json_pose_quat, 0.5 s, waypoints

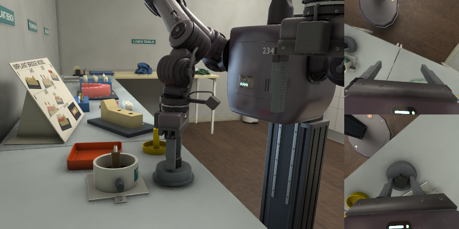R 447 28 51, 0 0 -100, 76 65 0, 46. L 449 352 230, 0 0 -100, 0 100 0, 110. Base. Camera 829 548 310, -57 -79 -23, -81 58 2
{"right": {"position": [0.447, 0.028, 0.051], "rotation": [0.000, -0.417, -0.909, -0.001], "gripper": 0.046}, "left": {"position": [0.449, 0.352, 0.230], "rotation": [0.001, 0.000, -1.000, 0.001], "gripper": 0.110}, "base": [0.000, 0.000, 0.000]}

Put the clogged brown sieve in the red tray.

{"right": {"position": [0.451, 0.028, 0.090], "rotation": [0.001, -0.424, -0.906, 0.000]}, "left": {"position": [0.450, 0.352, 0.230], "rotation": [0.000, 0.000, -1.000, 0.000]}}
